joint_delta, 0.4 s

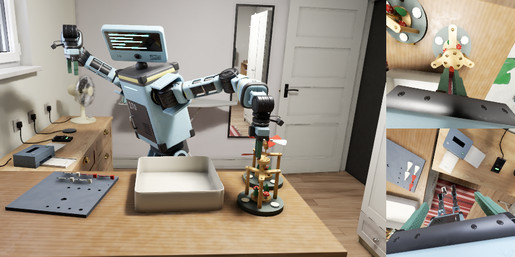R joints 138 28 -78 89 -60 114 -109, 412 -132 490, 0 0 -100, 0 -100 0, 110. L joints 78 134 -91 69 117 -77 -102, -59 802 233, 0 0 -100, 56 83 0, 10. Torso joints 473. Base. Camera 870 1632 666, -56 -78 -27, -82 58 3

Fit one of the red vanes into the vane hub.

L515508504510483492405490 B500500500
